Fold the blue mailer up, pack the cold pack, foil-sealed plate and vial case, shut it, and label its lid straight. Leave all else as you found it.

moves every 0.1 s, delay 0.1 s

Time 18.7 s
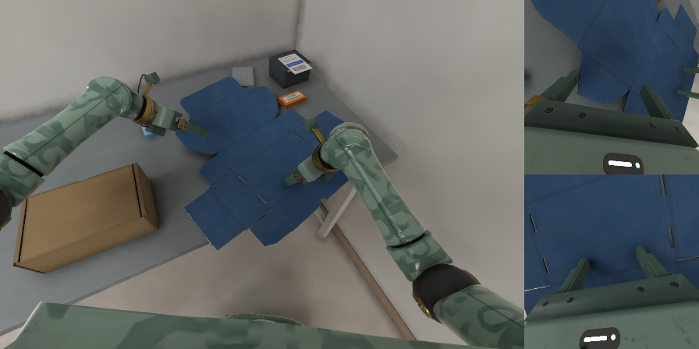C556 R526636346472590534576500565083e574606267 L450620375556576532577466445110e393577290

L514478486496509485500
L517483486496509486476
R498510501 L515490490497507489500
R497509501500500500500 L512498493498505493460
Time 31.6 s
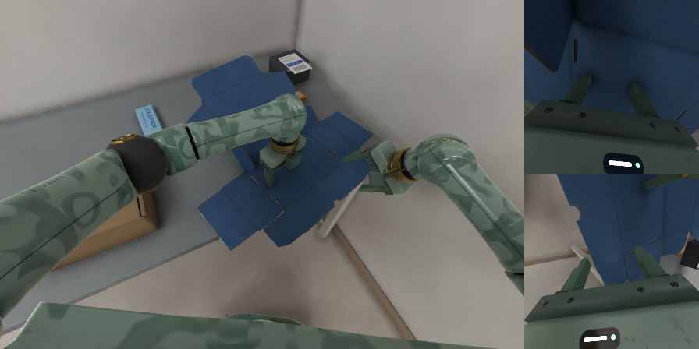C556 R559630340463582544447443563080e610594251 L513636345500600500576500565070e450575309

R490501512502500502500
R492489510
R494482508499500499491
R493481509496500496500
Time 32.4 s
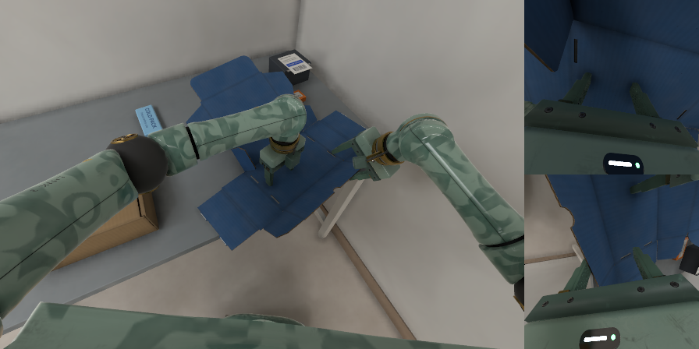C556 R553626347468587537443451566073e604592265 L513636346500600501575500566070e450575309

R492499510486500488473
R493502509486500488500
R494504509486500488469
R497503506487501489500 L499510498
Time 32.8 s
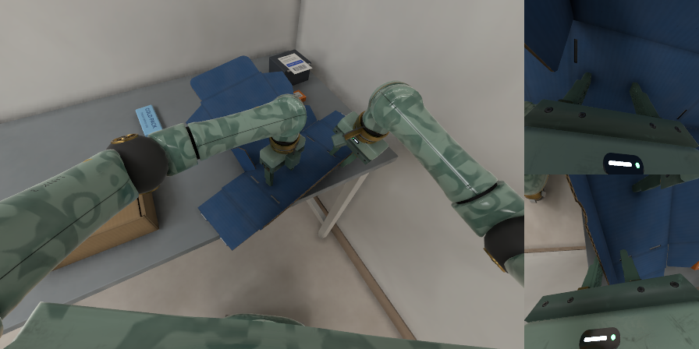C556 R550625350485597517437477574031e595585281 L513636346500600501575500566070e450575309

R498502504489501490500
R499501501493501494500
R502501498497501497500
R504502495
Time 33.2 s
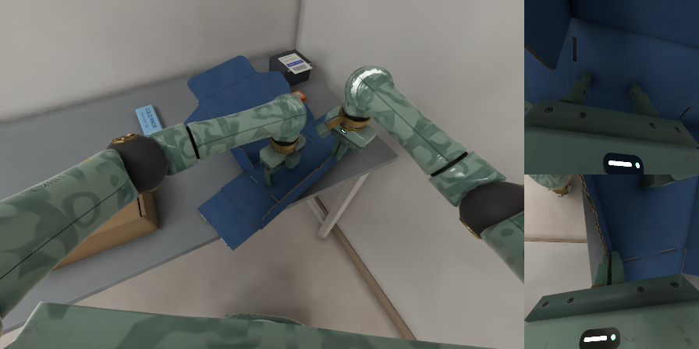C556 R549626352499600501434499575003e588579290 L513636346500600501575500566070e451575309

R505502494
R505502496
hold
hold
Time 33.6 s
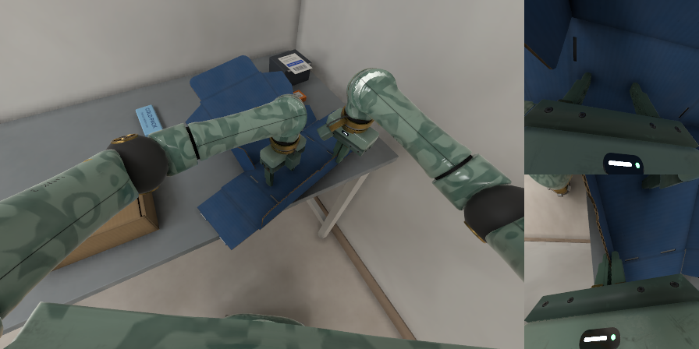C556 R550626350498600502434497575003e589580289 L513636345500600501577500564070e451575309

R503501499e497502501 L499495500499500501460
R502501500499501499500e497502500 L499478500499500500460
R500500500500500500500 L500457498500500500460
R497500499500501501500 L498445495500500500488
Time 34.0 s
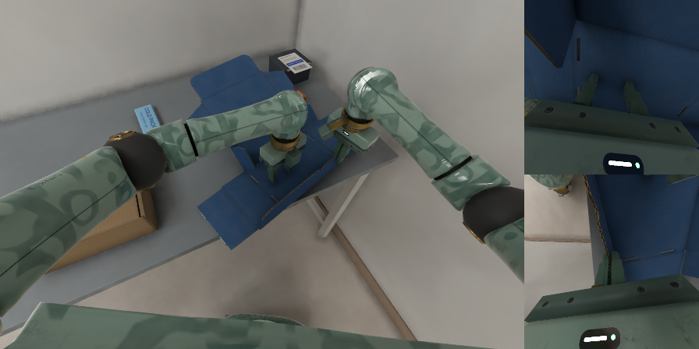C556 R550626350499600502435498576003e589581288 L513632345500600500577500564032e449573309

R490500496500506500500 L494446494500501500500
R483500493500511500500 L490452495500503500480
R481500492499513500500 L482466496501506500500
R481500491499512500500 L473482497501510499500
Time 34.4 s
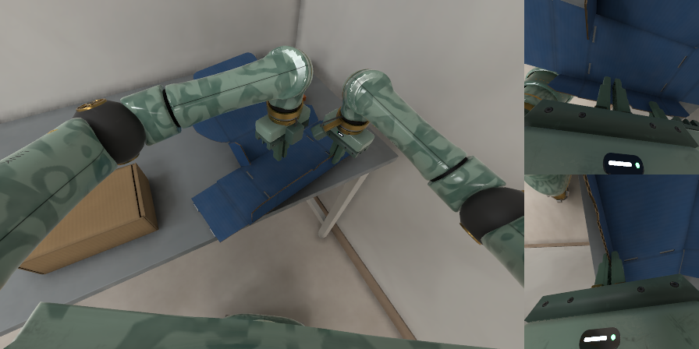C556 R546626348498600503442496581003e588581288 L510609343501600501578499563000e443562314

R480501491499512500500 L467493499501514499500
R480501491499513500500 L464500500502515499500
R481500491499513500500 L464503500502515499500e464512491
R480500491499513500500 L464503500502515499500e466513489
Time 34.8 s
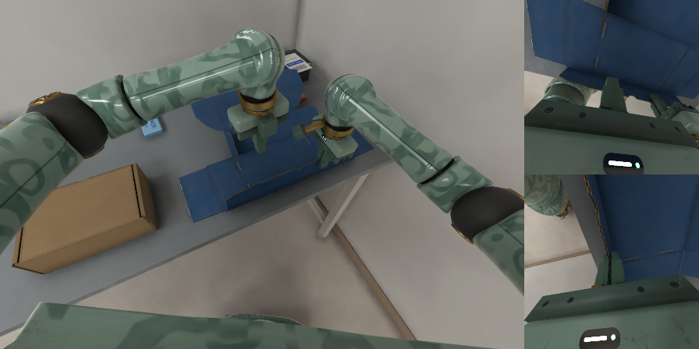C556 R537626345499600504460496592003e585582289 L497605342503600503588496547000e429561314

R480500491499513500500 L463503500502516499500
R481500492499512500500 L463502501502516499500
R481501492499513500500 L464502501502515498500
R480501491499513500500 L464502500502515498500
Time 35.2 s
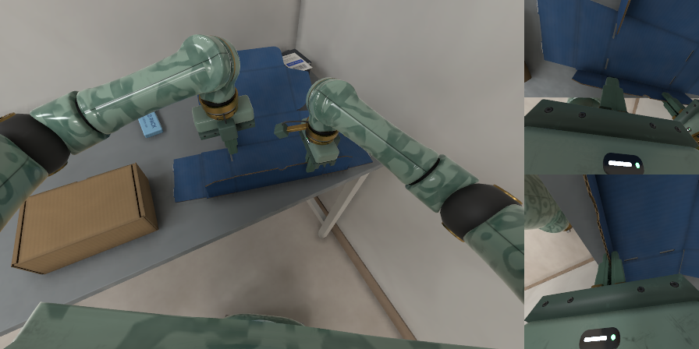C556 R529625341499600504479496598003e581582290 L481606342506600506597493524000e414565308

R480500491499513500500e487502502 L464503500502515499500
R480500491499513500500 L464503500502516499500
R480500491499513500500 L464503500502516499500e474507479
R481501491499513500500 L463503501502515499500e475507478
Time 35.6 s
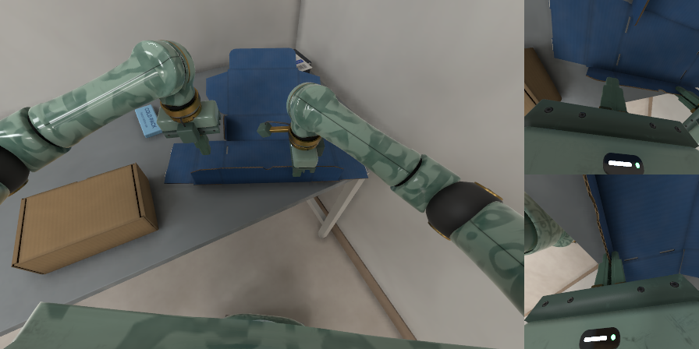C556 R520625338500600504500496600003e576583292 L465607343510599507599490501000e400568300

R481501491499513500500 L463502501503515498500
R481500492499512500500 L467502501503514499500
R485501493499510500500 L480501500501509500500
R490502495499507501500 L494500500500503500500
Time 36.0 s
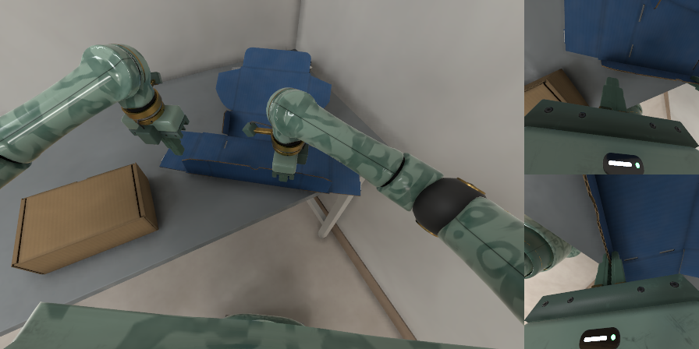C556 R512625334501600504519496598003e571582293 L449608343514599509597488478000e389570291

R495502497499504501500
hold
hold
hold
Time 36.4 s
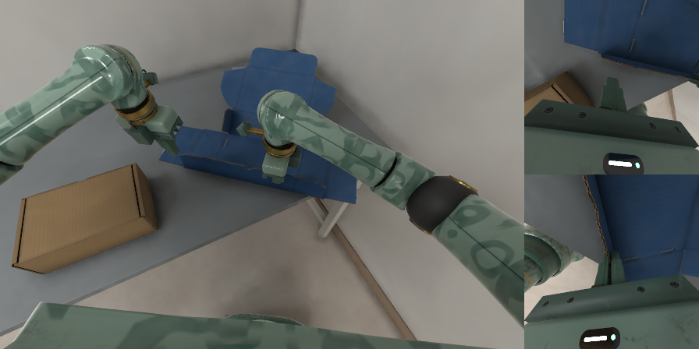C556 R509625333501600503526496596003e569582294 L448608343514599508596488475000e388569290

hold
hold
L500499499
L500499498
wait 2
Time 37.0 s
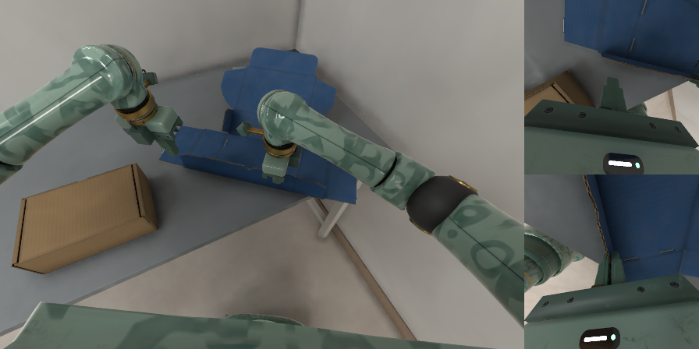C556 R509625333501600503526497596003e569582294 L448608343514599508596488475000e388569290

hold
R499502499 L499499499
R497502497 L497499497 B502499498
R494502495499499500500 L494500494500499500500 B504498496
R491503494499498500500 L491500492 B506497493
R489503493499498500500 L488500490500498500500 B508496491
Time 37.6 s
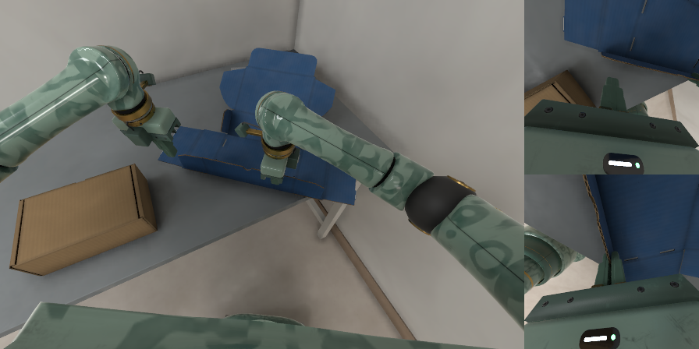C556 R507625332501600503526496597003e568582294 L446608342514599508596488476000e387569289

R486503491499497500500 L485500487500498500500 B510495490
R485503490499497500500 L484500485500498500500 B511494488
R483503488499497500500 L483500484500497500500 B512494487
R483503487499497500500e487505496 L481500482499497500500 B513494486
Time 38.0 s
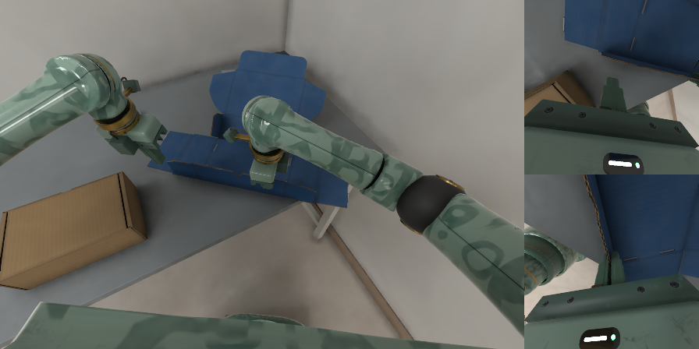C556 R501625329501600503523497597003e564582294 L440608336514599509597488478000e380567282

R482503486500496500500 L480499481499497500500 B513493485
R481503486500496500500 L480499480500497500500 B514493485
R483503486499497501500 L482500480500497500500 B514493486
R483503487499497501500 L482500481499497500500 B513493486
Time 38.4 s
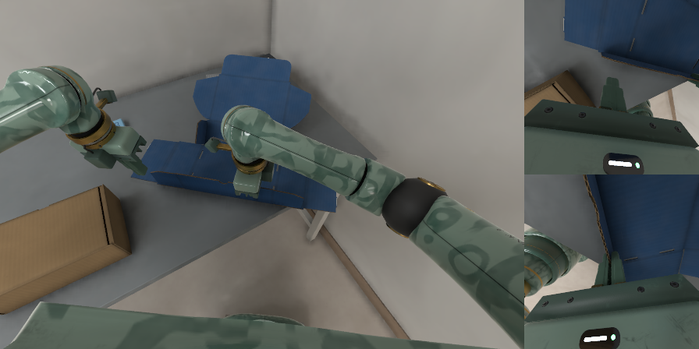C556 R493625323501600504518496598003e558583294 L432608328514599510598488483000e372561273

R484504488499497501500 L484500483499497500500 B512494486
R486504488500497500500 L485499483500498500500 B511494487
R488504489500497500500 L486500485500498500500 B510495489
R491504491 L489500487 B509496491
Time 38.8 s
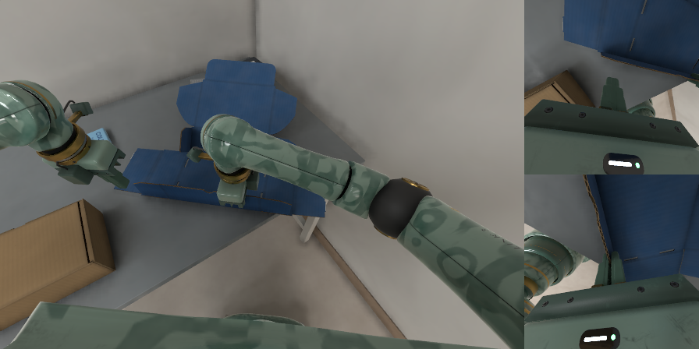C556 R485625318501600503514496599003e553583293 L424608320513599510598488487000e366552263

R493504493499498500500 L491499489500499500500 B507497492
R495504495 L494499493500499500500 B505497494
R498504497 L497500496
L499500498
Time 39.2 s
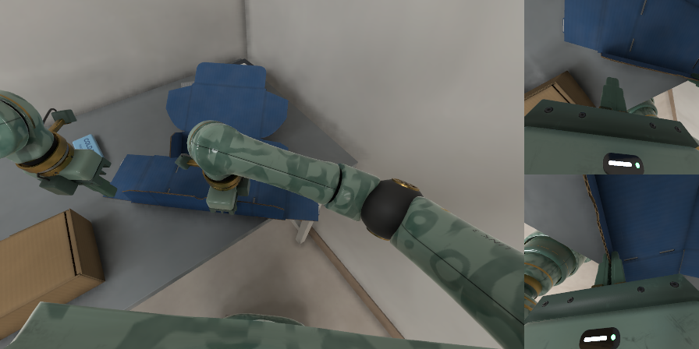C556 R481625314501600503512497599003e550583293 L420608315513599510599488489000e364545257

L499500499
hold
hold
R500500500500500500500 L499522504500501501500
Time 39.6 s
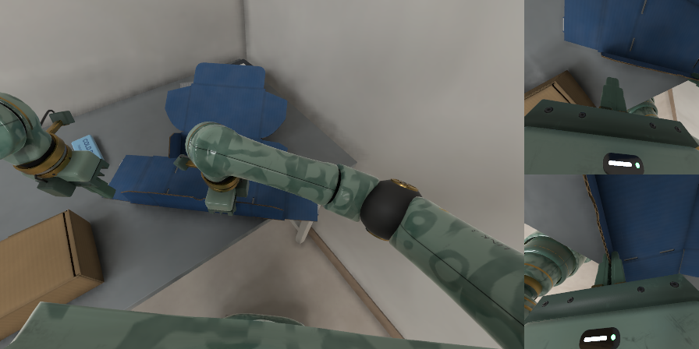C556 R481625314501600504512496599003e550583293 L420608315513599510599488489000e363544257

L499542508
L501541513500501501500
L504531519
L509519529498500501500
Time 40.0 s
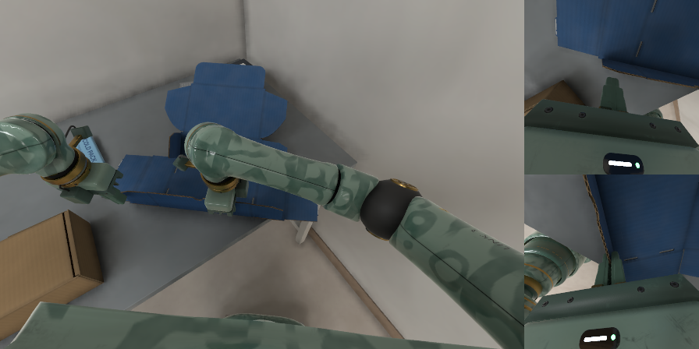C556 R481625314501600504512496599003e550583293 L420621318512599510599489488000e365553260

L516510535495500501500
L526506532493501501500
L534507523492501502500
L541507509491501503500
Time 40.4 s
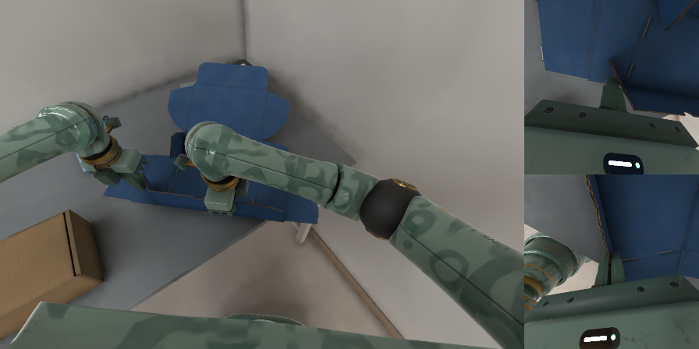C556 R481625314501600503513497599003e549583293 L426626331511599503599489488000e375568273

L542505495491500503500
L538499479494500504500
L529499469496501505500
L516499478498500503500
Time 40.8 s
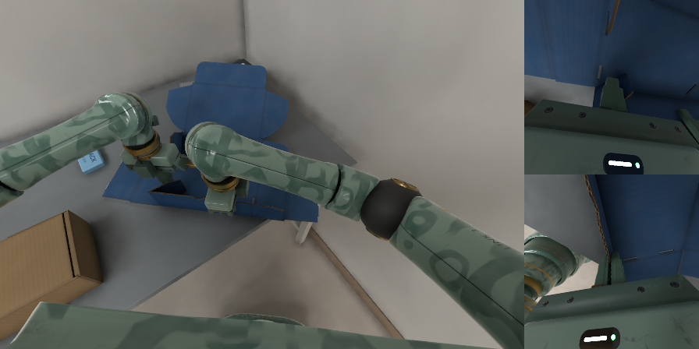C556 R481625314501600504512496599003e549583292 L443628329506599491599492488000e386573285

hold
L500500499
hold
L498499502
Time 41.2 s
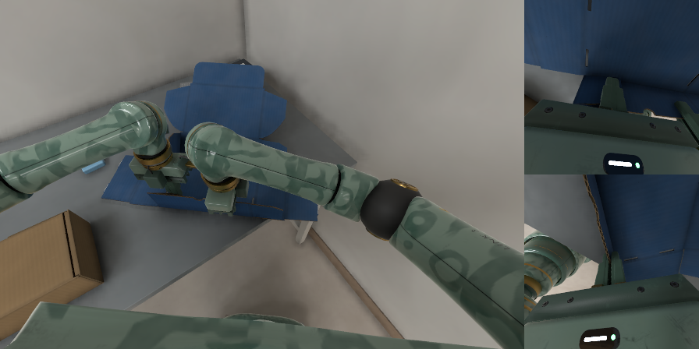C556 R481625314501600504512496599003e550583293 L448628324504599490599495488000e388574286

L487493515502500499500
L476485528505500497500
L469477529505500496500
L470473526502500497530
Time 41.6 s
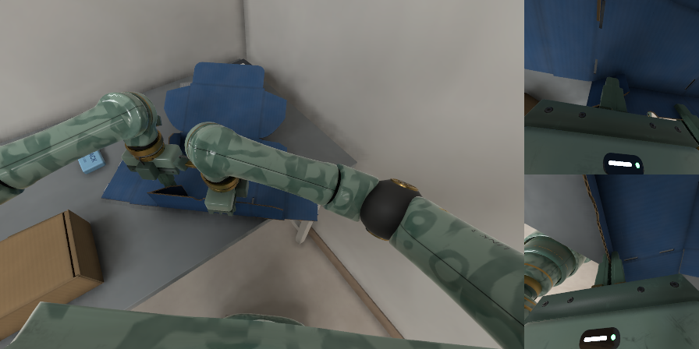C556 R481625314501600504512496599003e549583293 L442625331506600493599493488000e385571285

L484477531493500501500
L499483539484500506500
L509494539481501509500
L511505533482501510500
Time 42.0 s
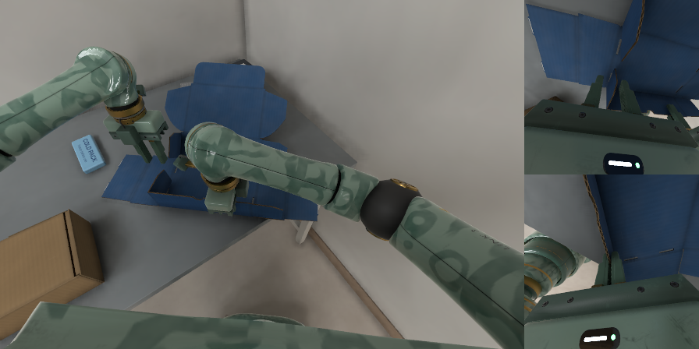C556 R481625314501600504512496599003e550583293 L435615345505598483599493489030e391565295

L507523518486501507500
L503538506490500504500
L500540496492500502500
L500532490494500501500
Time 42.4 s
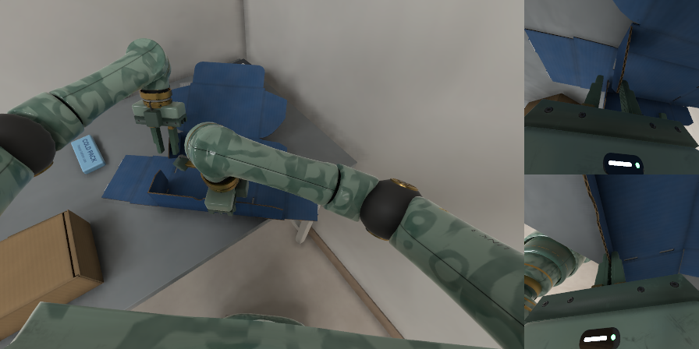C556 R481625314501600504512496599003e549583293 L437624354496592461599500488030e413565308

L499519482500500501500
L497507476505500500500e464514479
L496504471504501500500e465511478
L496506472500500500500
